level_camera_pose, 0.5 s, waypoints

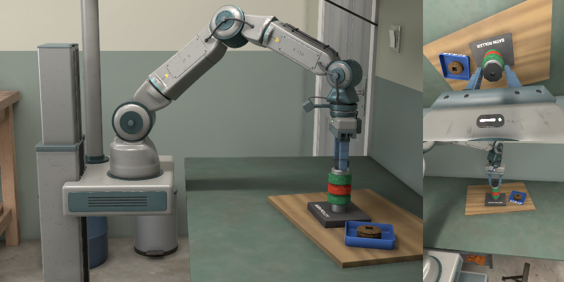R 329 389 1513, 0 100 0, 0 0 100, 50. Base. Camera 549, 0 22 98, 100 0 0
R582597628500600500500500600050 B500500500

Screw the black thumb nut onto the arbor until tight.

R582597628500600500445501583050
